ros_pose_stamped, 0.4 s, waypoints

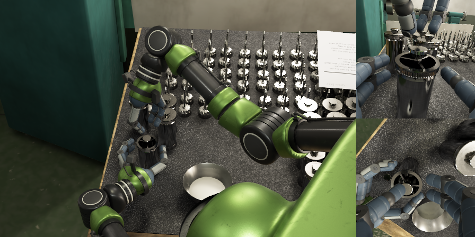R 711 -97 160, 0 0 -100, 12 -99 0, 27, tips 0 -23 146, 12 22 147, -12 22 147. L 692 -74 100, 63 -78 -2, -78 -63 0, 68, tips 0 43 145, 12 -42 146, -12 -41 146. Camera -161 511 1157, 57 -46 -68, -64 -77 -1
right_pose: {position: {x: 0.7108, y: -0.0968, z: 0.1601}, orientation: {x: 0.998, y: 0.058, z: 0.001, w: 0.001}}
right_gripper: {position: 0.0275}
right_thumb: {thumb_x: 0.0000, thumb_y: -0.0226, thumb_z: 0.1457}
right_index: {index_x: 0.0115, index_y: 0.0221, index_z: 0.1470}
right_middle: {middle_x: -0.0115, middle_y: 0.0219, middle_z: 0.1465}
left_pose: {position: {x: 0.6920, y: -0.0744, z: 0.0996}, orientation: {x: 0.645, y: -0.308, z: 0.631, w: 0.303}}
left_gripper: {position: 0.0676}
left_thumb: {thumb_x: 0.0000, thumb_y: 0.0429, thumb_z: 0.1453}
left_index: {index_x: 0.0115, index_y: -0.0421, index_z: 0.1461}
left_middle: {middle_x: -0.0115, middle_y: -0.0413, middle_z: 0.1459}

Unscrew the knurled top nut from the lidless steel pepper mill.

right_pose: {position: {x: 0.7107, y: -0.0968, z: 0.1600}, orientation: {x: 0.998, y: 0.058, z: 0.001, w: 0.001}}
right_thumb: {thumb_x: 0.0000, thumb_y: -0.0222, thumb_z: 0.1453}
right_index: {index_x: 0.0115, index_y: 0.0225, index_z: 0.1470}
left_pose: {position: {x: 0.6914, y: -0.0754, z: 0.0980}, orientation: {x: 0.645, y: -0.308, z: 0.630, w: 0.303}}
left_gripper: {position: 0.0526}
left_thumb: {thumb_x: 0.0000, thumb_y: 0.0350, thumb_z: 0.1453}
left_index: {index_x: 0.0115, index_y: -0.0343, index_z: 0.1461}
left_middle: {middle_x: -0.0115, middle_y: -0.0342, middle_z: 0.1459}
